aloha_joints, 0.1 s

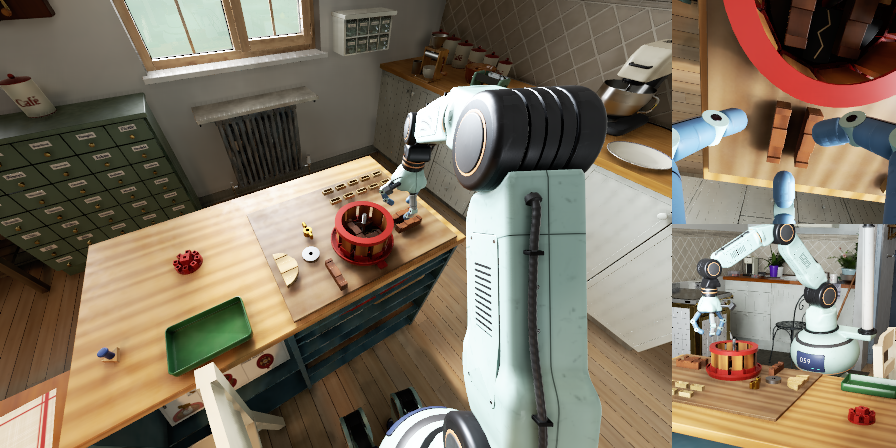R joints 20 29 82 4 60 -13, 511 -192 137, 0 0 -100, 99 -16 0, 53, tips 0 -41 143, 27 16 133, -27 16 133. Torso joints 237. Base. Camera 49 184 664, 64 -22 -73, -33 -94 0
[0.357, 0.508, 1.439, 0.071, 1.039, -0.233, 0.38, 0.000, -0.041, 0.143, 0.027, 0.016, 0.133, -0.027, 0.016, 0.133, 0.237, 0.000, 0.000, 0.000]

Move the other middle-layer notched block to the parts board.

[0.278, 0.463, 1.495, 0.057, 1.029, 0.244, 0.34, 0.000, -0.033, 0.134, 0.028, 0.016, 0.132, -0.027, 0.016, 0.133, 0.237, 0.000, 0.000, 0.000]
